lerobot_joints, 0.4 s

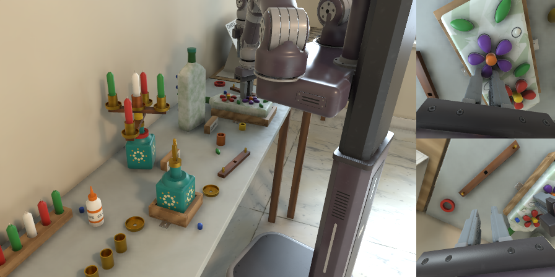R joints 17 42 17 86 1 34 -74, 488 -321 191, 1 1 -100, -83 55 0, 22. L joints -50 63 28 50 0 39 32, 381 -198 73, 0 0 -100, 32 95 0, 17. Torso joints 808. Base. Camera -341 1036 659, 52 -70 -49, -80 -60 2
{"right_j1.pos": 17.3, "right_j2.pos": 42.5, "right_j3.pos": 16.9, "right_j4.pos": 86.1, "right_j5.pos": 0.7, "right_j6.pos": 34.0, "right_j7.pos": -74.4, "right_grip.pos": 24, "left_j1.pos": -50.4, "left_j2.pos": 63.4, "left_j3.pos": 27.5, "left_j4.pos": 49.7, "left_j5.pos": -0.1, "left_j6.pos": 39.0, "left_j7.pos": 31.9, "left_grip.pos": 18, "t1.pos": 807.5, "forward.pos": 0.0, "left.pos": 0.0, "turn_left.pos": 0.0}

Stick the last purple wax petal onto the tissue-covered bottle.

{"right_j1.pos": 17.3, "right_j2.pos": 42.5, "right_j3.pos": 16.9, "right_j4.pos": 86.1, "right_j5.pos": 0.7, "right_j6.pos": 34.0, "right_j7.pos": -74.4, "right_grip.pos": 24, "left_j1.pos": -50.3, "left_j2.pos": 63.6, "left_j3.pos": 27.5, "left_j4.pos": 49.6, "left_j5.pos": -0.1, "left_j6.pos": 39.0, "left_j7.pos": 31.8, "left_grip.pos": 34, "t1.pos": 807.5, "forward.pos": 0.0, "left.pos": 0.0, "turn_left.pos": 0.0}
